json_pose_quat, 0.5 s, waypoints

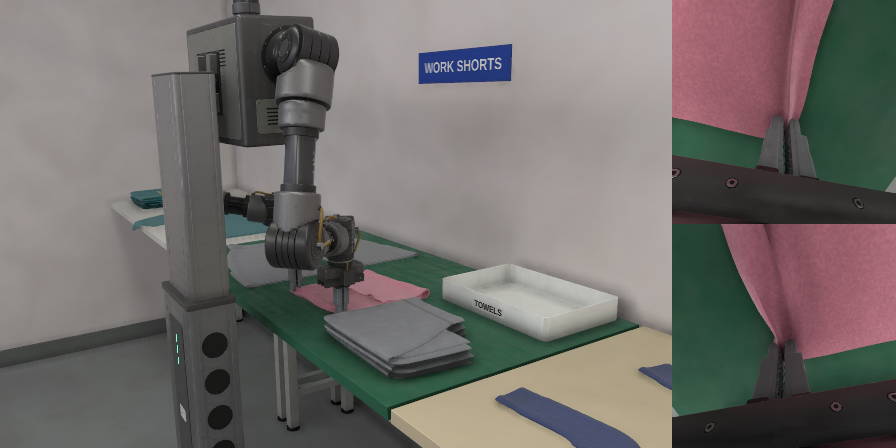R 214 -114 16, -1 0 -100, 100 0 -1, 4. L 206 130 15, 0 -1 -100, -100 0 0, 4. Base. Camera -533 -1414 566, 48 85 -21, 87 -50 -3
{"right": {"position": [0.214, -0.114, 0.016], "rotation": [0.003, -0.708, -0.707, 0.001], "gripper": 0.004}, "left": {"position": [0.206, 0.130, 0.015], "rotation": [0.002, 0.707, -0.707, 0.004], "gripper": 0.004}, "base": [0.000, 0.000, 0.000]}

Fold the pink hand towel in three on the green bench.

{"right": {"position": [0.231, -0.114, 0.048], "rotation": [-0.002, -0.708, -0.707, 0.000], "gripper": 0.000}, "left": {"position": [0.223, 0.131, 0.048], "rotation": [-0.001, 0.708, -0.706, -0.003], "gripper": 0.000}}
